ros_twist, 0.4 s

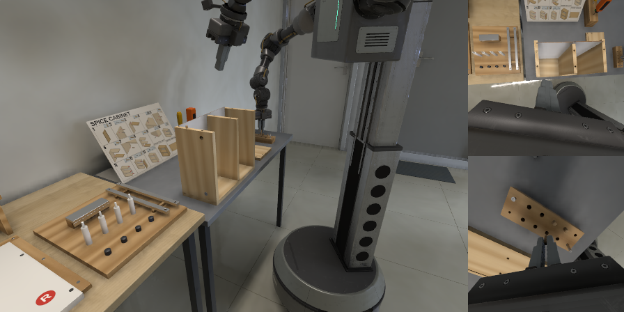R 313 -433 815, 1 1 -100, -97 -25 -1, 6. L 516 217 1229, 30 -30 -90, -71 -70 0, 0. Base. Camera 484 992 1279, 0 -92 -40, -100 1 -3

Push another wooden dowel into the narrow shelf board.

right_twist: {linear: {x: 0.053, y: 0.102, z: 0.197}, angular: {x: -0.01, y: 0.01, z: -0.25}}
right_gripper: {position: 0.000}
left_twist: {linear: {x: 0.000, y: 0.000, z: 0.000}, angular: {x: 0.00, y: 0.00, z: 0.00}}
left_gripper: {position: 0.000}
cmd_vel: {linear: {x: 0.000, y: 0.000}, angular: {z: 0.000}}
